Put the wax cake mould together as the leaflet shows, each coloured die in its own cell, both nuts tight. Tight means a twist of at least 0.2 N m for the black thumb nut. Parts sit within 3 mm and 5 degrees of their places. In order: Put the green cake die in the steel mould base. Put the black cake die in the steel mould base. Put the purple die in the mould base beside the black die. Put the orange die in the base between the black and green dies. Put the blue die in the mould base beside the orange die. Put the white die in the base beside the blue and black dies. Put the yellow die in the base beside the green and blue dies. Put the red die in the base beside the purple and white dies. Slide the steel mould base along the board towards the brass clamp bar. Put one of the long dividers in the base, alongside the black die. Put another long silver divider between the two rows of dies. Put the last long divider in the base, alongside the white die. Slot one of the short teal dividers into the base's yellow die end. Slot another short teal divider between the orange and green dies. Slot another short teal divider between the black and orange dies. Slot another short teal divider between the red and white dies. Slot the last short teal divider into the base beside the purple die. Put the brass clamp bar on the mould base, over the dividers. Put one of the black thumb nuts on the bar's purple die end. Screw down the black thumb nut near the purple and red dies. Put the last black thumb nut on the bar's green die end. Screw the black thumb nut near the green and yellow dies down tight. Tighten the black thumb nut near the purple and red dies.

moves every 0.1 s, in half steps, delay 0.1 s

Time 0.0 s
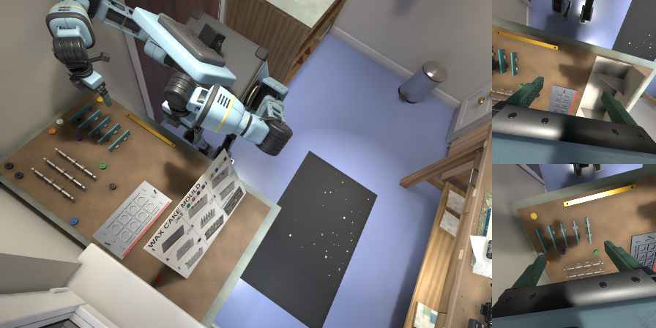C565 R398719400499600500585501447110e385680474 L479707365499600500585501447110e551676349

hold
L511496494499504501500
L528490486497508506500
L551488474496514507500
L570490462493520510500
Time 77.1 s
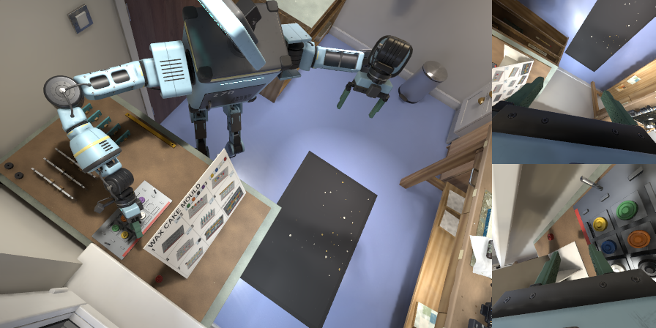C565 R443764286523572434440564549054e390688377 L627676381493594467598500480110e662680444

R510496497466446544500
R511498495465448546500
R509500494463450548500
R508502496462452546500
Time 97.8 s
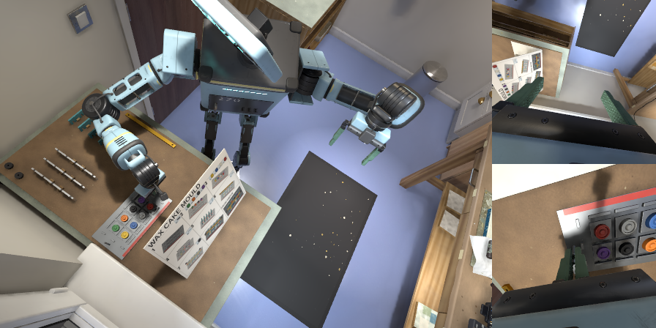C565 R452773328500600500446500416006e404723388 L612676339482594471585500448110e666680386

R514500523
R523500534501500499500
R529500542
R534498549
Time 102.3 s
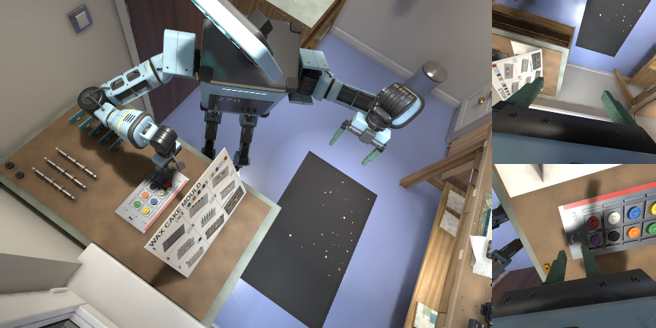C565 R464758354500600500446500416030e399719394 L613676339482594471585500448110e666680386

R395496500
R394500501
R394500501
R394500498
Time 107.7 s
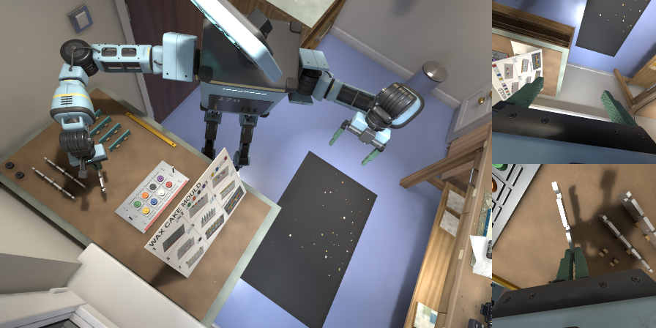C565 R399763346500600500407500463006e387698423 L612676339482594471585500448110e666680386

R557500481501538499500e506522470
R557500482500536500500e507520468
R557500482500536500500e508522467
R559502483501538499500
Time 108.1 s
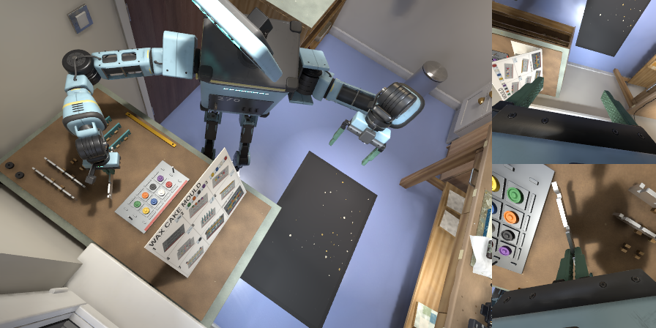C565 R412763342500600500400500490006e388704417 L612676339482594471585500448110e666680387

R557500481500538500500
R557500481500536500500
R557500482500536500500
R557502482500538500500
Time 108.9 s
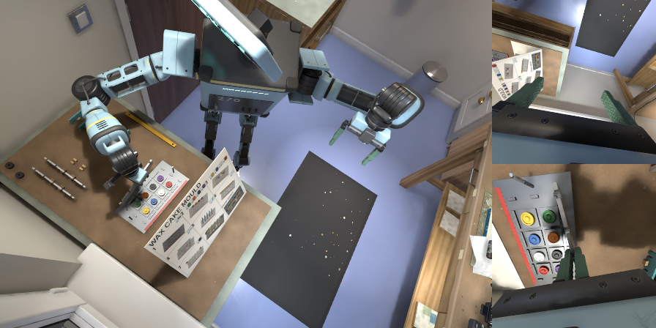C565 R437765334500600500411500545006e395716401 L612676339482594471585500448110e666680387

R524522492500516500500
R511516497
R503506500500502500500
hold
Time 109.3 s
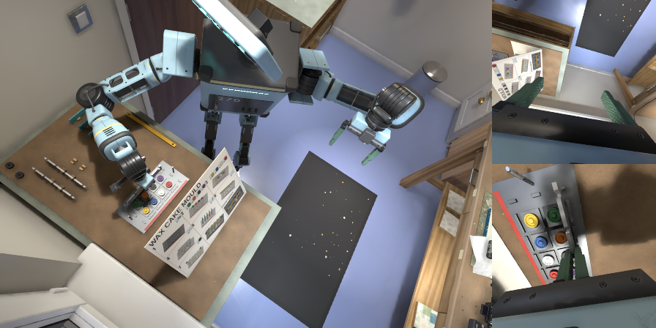C565 R441769333499600500416500553006e398720396 L612676339482594471585500448110e666680387

hold
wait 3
R500500500
R500506503501502499500
R502510504503502500500
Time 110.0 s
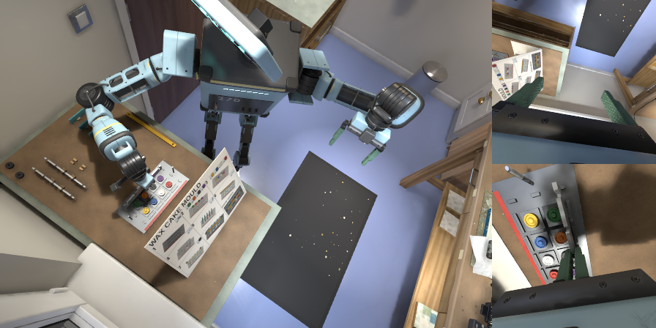C565 R441769333500600500416500554006e398720397 L612676339482594471585500448110e666680387

R500510503
R500510503503500500500
R501510501501500499500
R500508500
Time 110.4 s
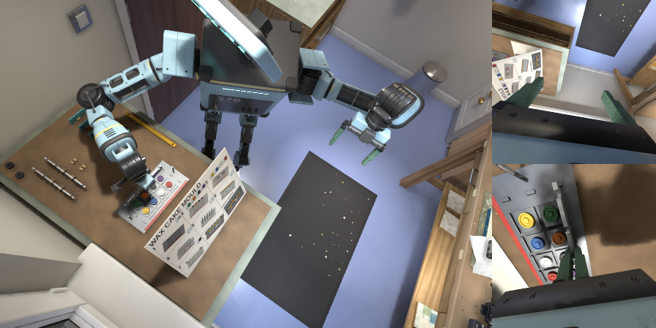C565 R442771334500600502416499554006e398721397 L612676339482594471585500448110e666680387

R497504494
R497504494
R500506497497500503500
R501508501494500503500
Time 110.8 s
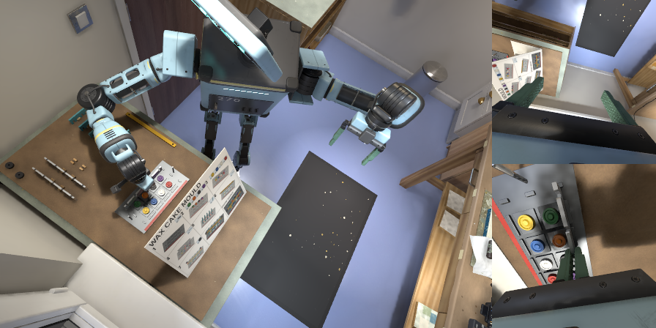C565 R441773333500600501416499554006e399721397 L612676339482594471585500448110e666680387

hold
hold
hold
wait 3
R500500500500500500512
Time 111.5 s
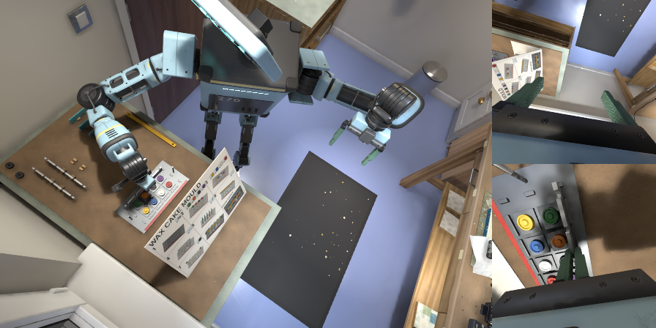C565 R441774333499600499416499554006e398722397 L612676339482594471585500448110e666680387

hold
hold
hold
R497488500
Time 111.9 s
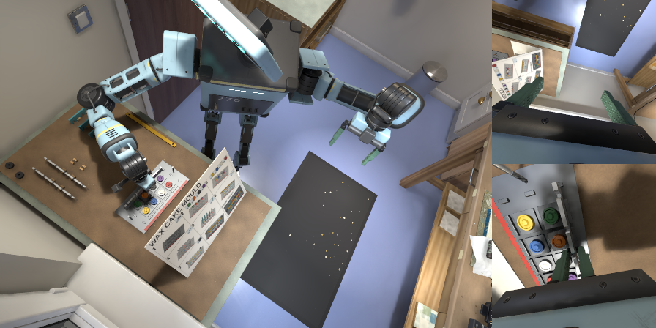C565 R441774333499600499416499554018e398722397 L612676339482594471585500448110e666680387

R496466502500498500500
R475456504500484500512
R438462509501464501500
R413476513500450500500
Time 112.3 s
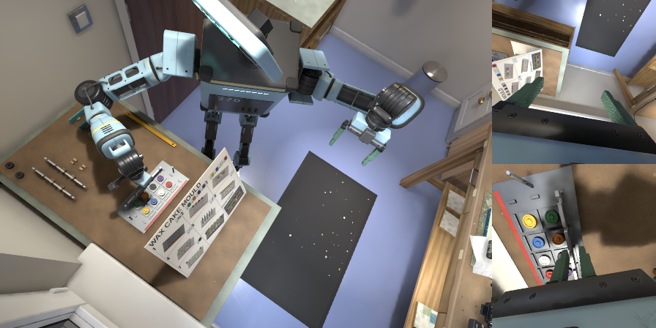C565 R437767334499600499412499547027e397719398 L613676339482594471585500448110e666680387

R403486515501444499500
R400492515501442499500
R400494512500440500500
R400498512500440500500
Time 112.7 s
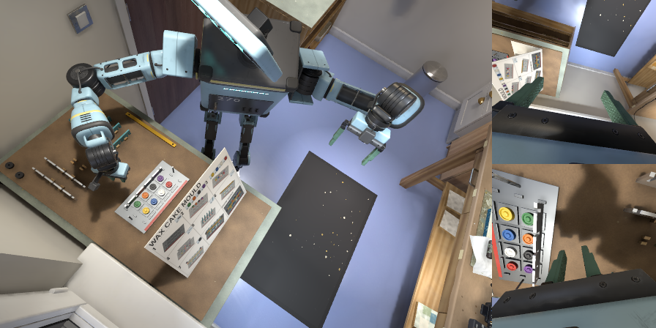C565 R416764337499600500400499506030e391710409 L612676339482594471585500448110e666680387

R400498515500440500500
R400500515499440501500
R400500515499440501500
R400500512500440500500
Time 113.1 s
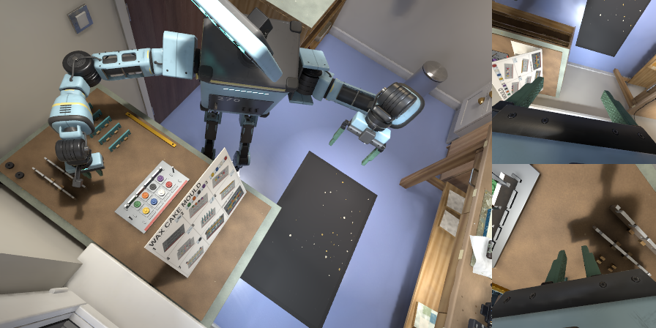C565 R394764340499600500407499462030e389704416 L612676339482594471585500448110e666680387

R400500512500440500500
R404504513500442500500
R409510515500446500500
R428520511500456500500
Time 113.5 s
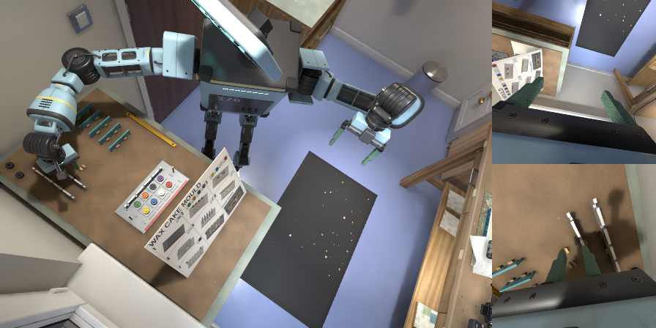C565 R372764343500600500432500427030e388703418 L612676339482594471585500448110e666680387

R455526505499472501500
R479522502500486503500
R494510500500494503500
R500502500500498500500
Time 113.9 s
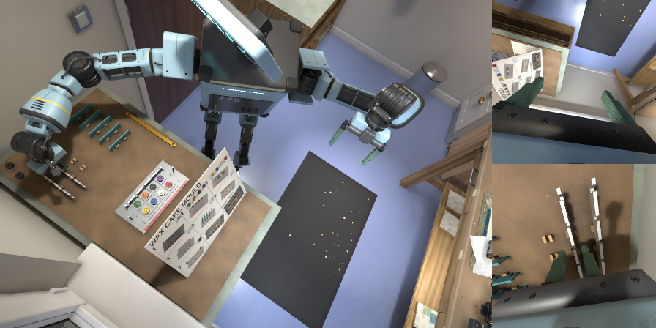C565 R364769344500600500447500415030e389705417 L612676339482594471585500448110e666680387

hold
hold
hold
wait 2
R500518500
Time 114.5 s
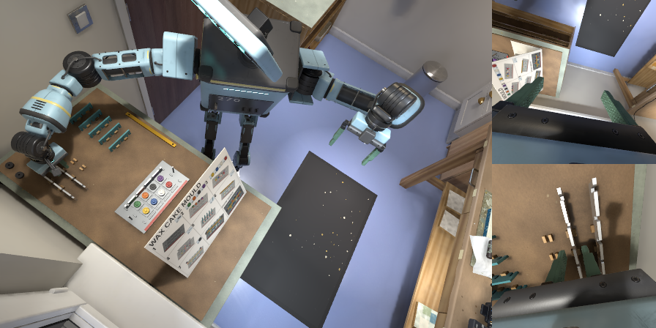C565 R364769344500600500447500415030e389705417 L612676339482594471585500448110e666680387

R500536500
R500540500
R500530500
R501516499
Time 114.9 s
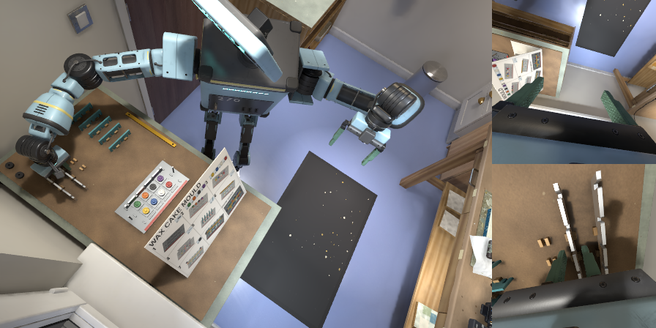C565 R364775344500600500447500415030e389707416 L612676339482594471585500448110e666680387

R500506500
hold
R500500500500502500470
hold
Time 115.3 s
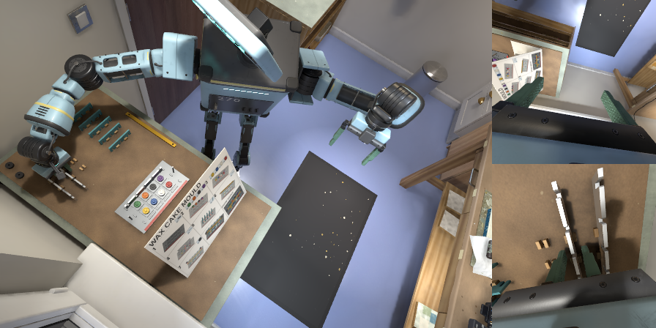C565 R364777344500600500447500415030e389707416 L612676339482594471585500448110e666680387

hold
hold
hold
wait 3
R500472500499498501500
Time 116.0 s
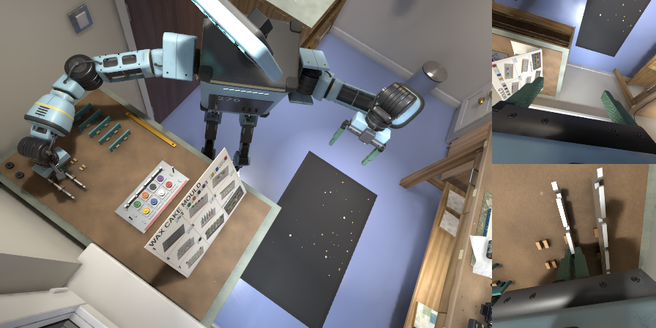C565 R364777344500600500446500416006e389707415 L612676339482594471585500448110e666680387

R506446500499496501500
R528432496500486500500
R552436490500474500500
R565452488500466500500
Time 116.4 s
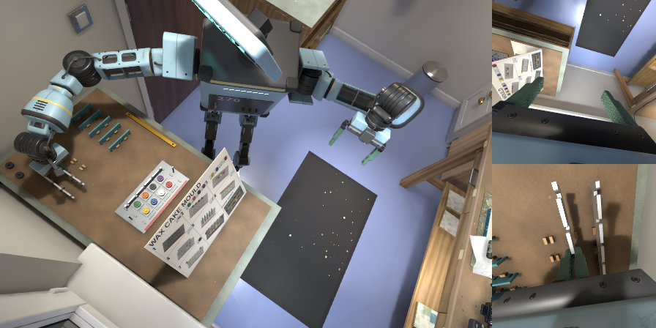C565 R366768344500600500451500413006e388704417 L612676339482594471585500448110e666680387

R572470486501464499500
R573486485501462499500
R572494486500462500500
R573498488500464500500e501500490
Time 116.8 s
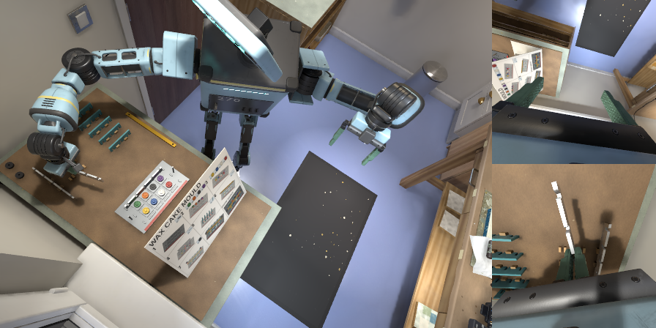C565 R381760341500600500476500403006e388703418 L612676339482594471585500448110e666680387

R574500486500462500500
R573500485500462500500
R572498486500464500500
R572500486501464499500
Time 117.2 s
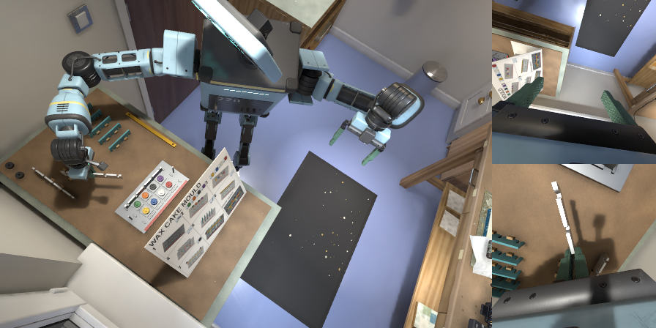C565 R397760338499600500504500400006e389704415 L612676339482594471585500448110e666680386

R573500485501462499500
R573500485500462500500
R573500485499462499500
R572500486500462500500
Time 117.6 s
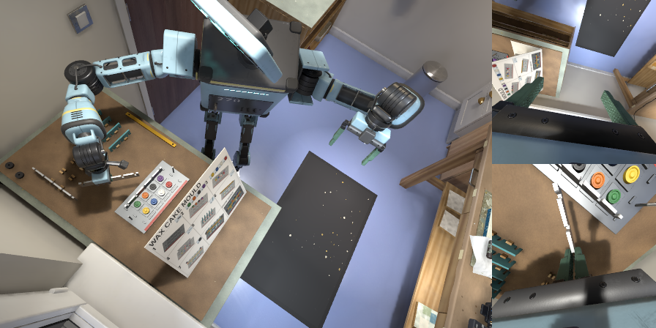C565 R413760334499600500532500405006e391708408 L612676339482594471585500448110e666680386

R572500486500464500500
R574500486500464500500
R573500485500462500500
R572500486500462500500
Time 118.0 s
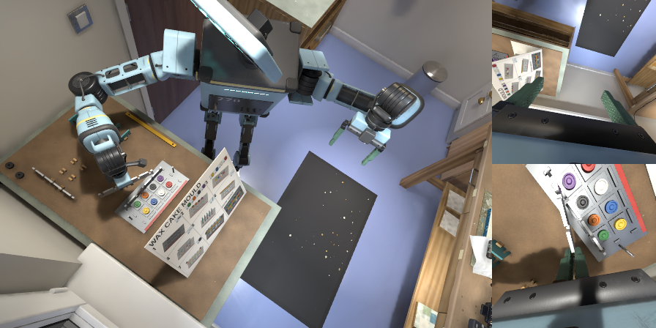C565 R429760331500600500558500418006e394713400 L612676339482594471585500448110e666680386

R572504486500464500500
R569516487500464500500
R563530487500468500500
R542538492500478500500
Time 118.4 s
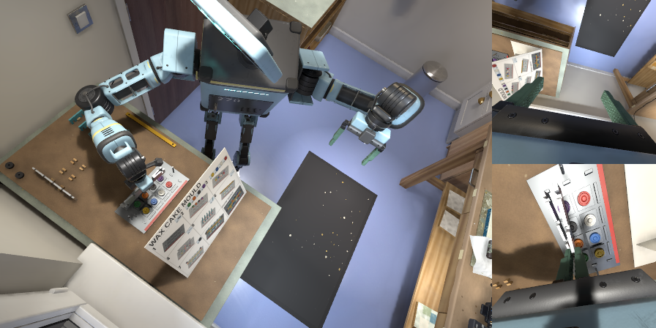C565 R445761328499600499578500438006e400718391 L612676339482594471585500448110e666680386

R520538496
R506524500
R501508501500498500500
hold
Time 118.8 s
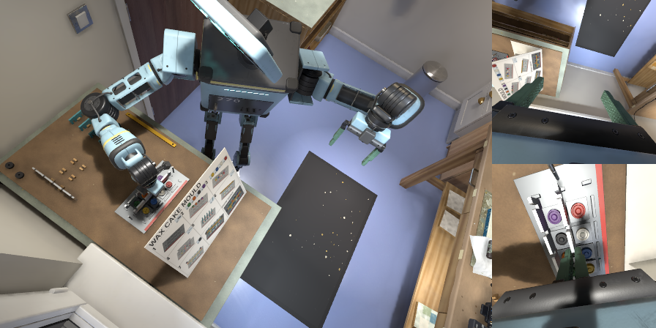C565 R451769327499600500584500446006e403722388 L612676339482594471585500448110e666680386

hold
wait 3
R499502499
R498506496499502499500
R497508494497502500500
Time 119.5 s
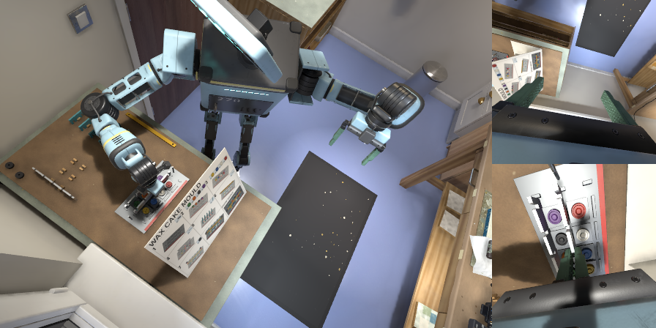C565 R451769327499600499585500447006e403722388 L612676339482594471585500448110e666680386

R495508493
R497510494499500501500
R498510496499500501500
R499508499
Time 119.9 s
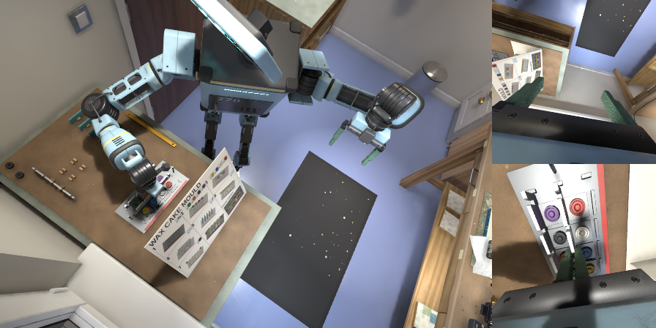C565 R450771326499600498584500446006e404722388 L612676339482594471585500448110e666680386

R501506501
R503504506
R505508507501500499500
R503512503504500498500
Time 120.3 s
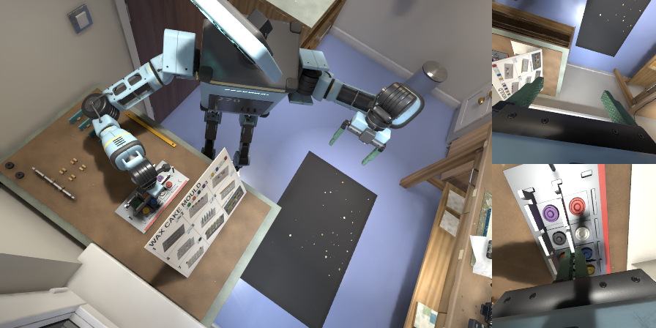C565 R450772326499600498584500446006e404723388 L612676339482594471585500448110e666680386

R501514501506500497500
R500500500500500500500
hold
hold
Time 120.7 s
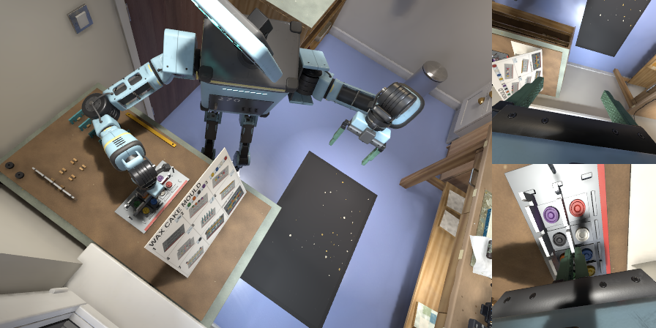C565 R451772326499600499584500446006e404723388 L613677339482594471585500448110e666680386

hold
hold
hold
hold
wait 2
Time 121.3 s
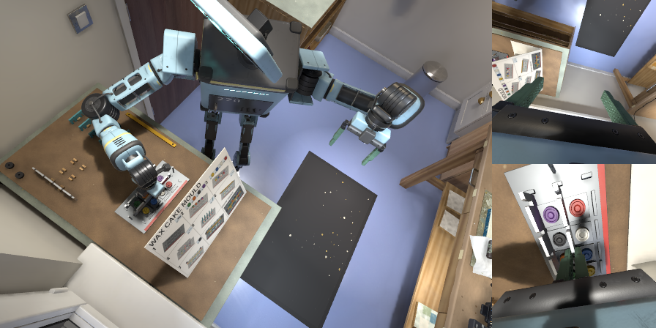C565 R451772326499600498584500446006e404723388 L612676339482594471585500448110e666680386

hold
R503500503
R502502504
R501506501
R499506499
hold
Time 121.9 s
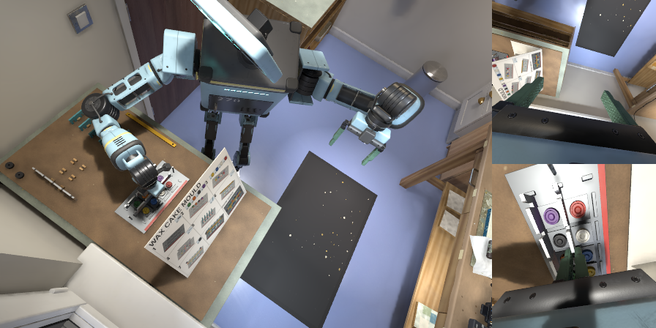C565 R451772327499600498584500446006e404723388 L612676339482594471585500448110e666680386

hold
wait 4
R500502500497500500512
hold
hold
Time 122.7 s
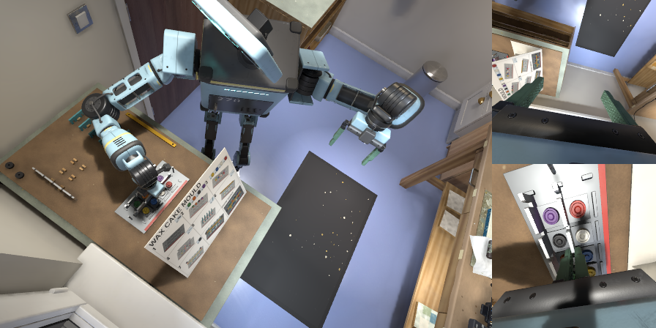C565 R451773327499600498584499446011e403723388 L612676339482594471585500448110e666680386

hold
R497488500
R494464500500502500500
R479454502500510500512
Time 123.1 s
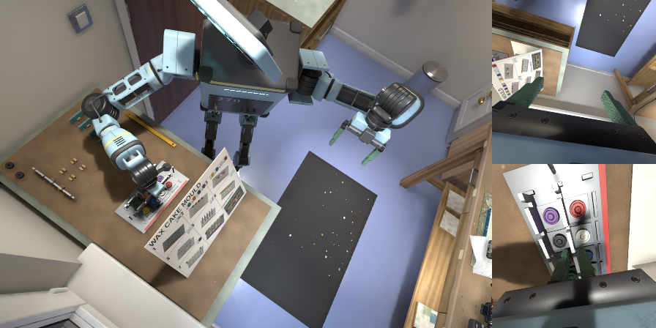C565 R451772327499600497584499446018e403723389 L612676339482594471585500448110e666680386

R452462502500524500500
R431476505501534499500
R425486505501536499500
R422494505500536500500
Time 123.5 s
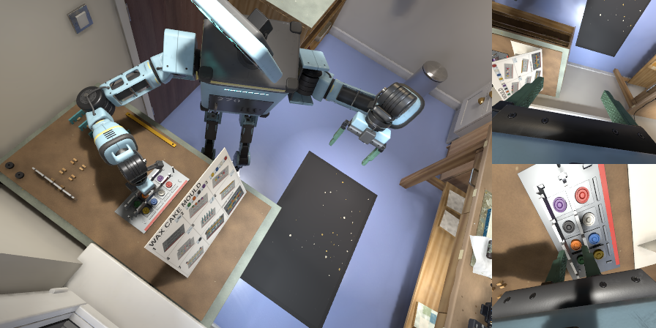C565 R441764327499600498574499433030e399718393 L613676339482594471585500448110e666680386

R424498504500536500500
R424498504500536500500
R425500505499536499500
R425500505499536499500
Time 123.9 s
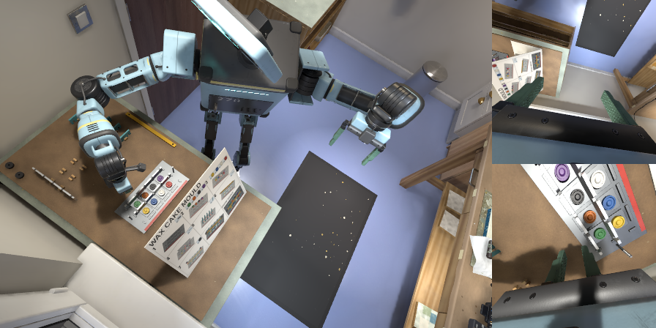C565 R424763328499600498553499415030e395714400 L612676339482594471585500448110e666680386

R424500504501536499500
R424498504501536499500
R425500505500536500500
R424500507500536500500
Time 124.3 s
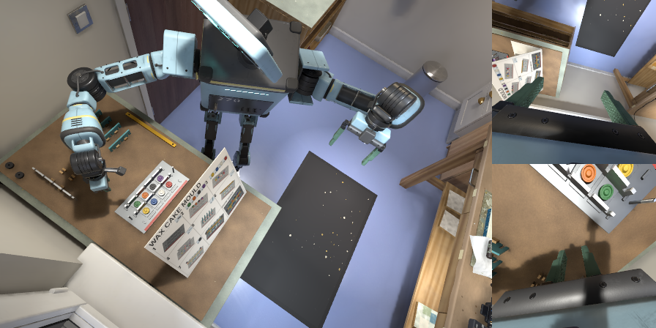C565 R408763329500600498528499404030e392711406 L612676339482594471585500448110e666680386

R424500504500536500500
R424498504500536500500
R425500505500536500500
R424500504500536500500
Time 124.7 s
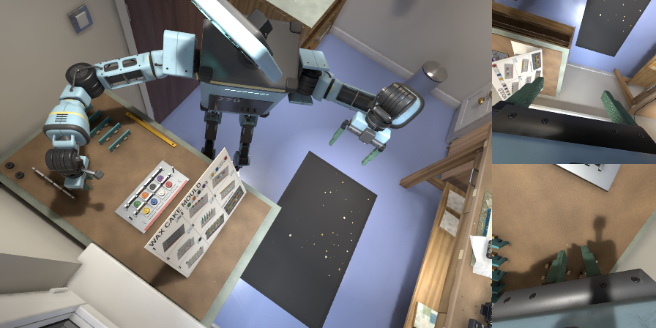C565 R391763330500600499501499400030e391709408 L612676339482594471585500448110e666680386

R424500504500536500500
R425502505500534500500
R425504505500534500500
R427508504500536500500
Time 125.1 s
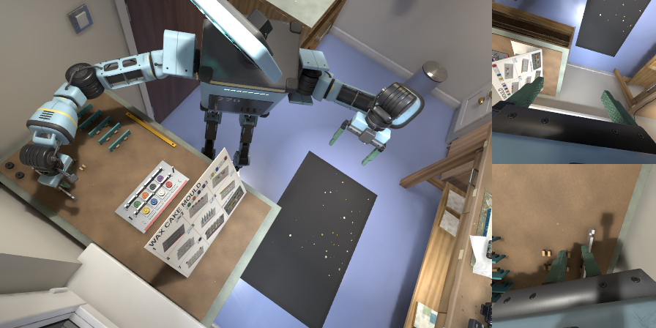C565 R374763331500600499474499404030e391709407 L612676339482594471585500448110e666680386

R429514504500534500500
R441520503500528500500
R460526502499518501500
R479522500500510503500
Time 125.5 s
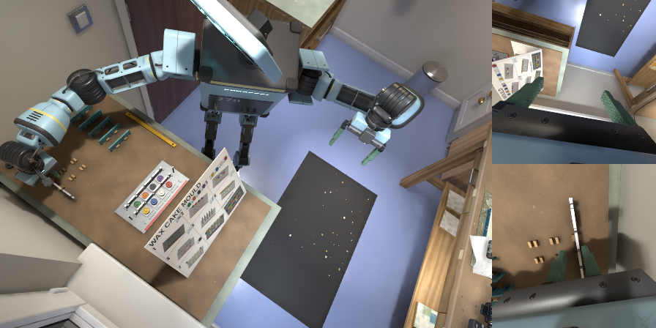C565 R359766332501600499451500413030e393711402 L612676339482594471585500448110e666680386

hold
hold
R499500501
hold
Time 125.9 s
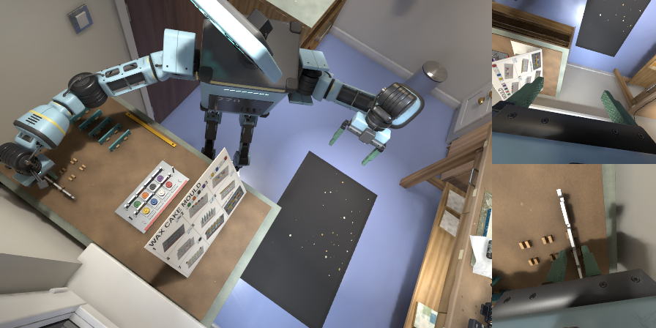C565 R356769332500600499447499415030e394712400 L612676339482594471585500448110e666680386

hold
hold
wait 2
R500518500501500499500
R500536500
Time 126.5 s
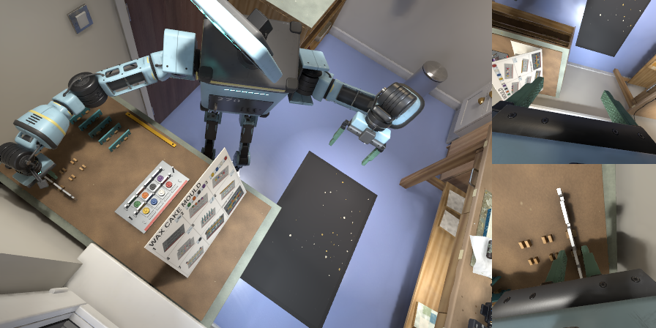C565 R356769332499600499447499415030e394712400 L612676339482594471585500448110e666680386

R500538500
R500528500
R500516500
hold
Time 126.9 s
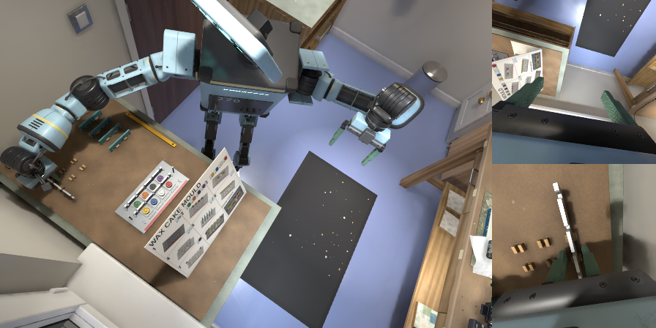C565 R356776333500600500447500415030e395714399 L612676339482594471585500448110e666680386

hold
R500500500500500500470
hold
hold
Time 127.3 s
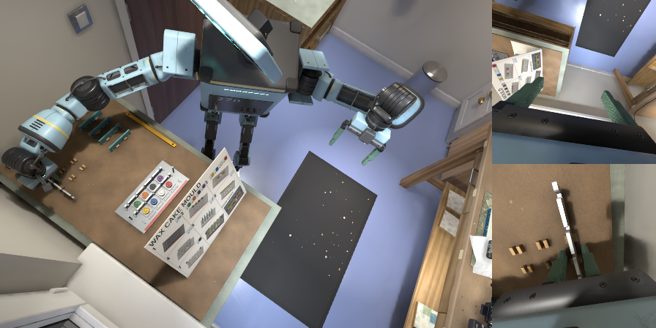C565 R356777332500600500447500415022e395715399 L612676339482594471585500448110e666680386

hold
hold
hold
R500474500
R503446500500502500500
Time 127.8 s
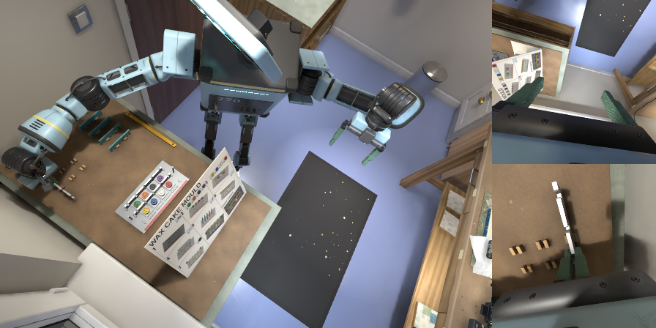C565 R356777332500600500447500415006e395715399 L612676339482594471585500448110e666680386

R520424499500508500500
R542418495501516499500
R561432493501526499500
R576452490501534499500
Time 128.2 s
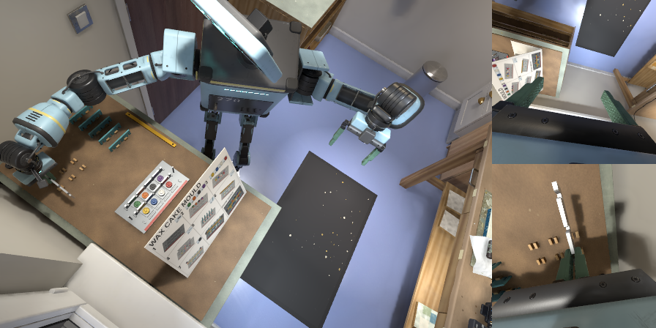C565 R361762332500600500442500419006e393710402 L612676339482594471585500448110e666680386

R583472492501536499500
R583484492500536500500
R584492490501536499500
R583498489501536499500
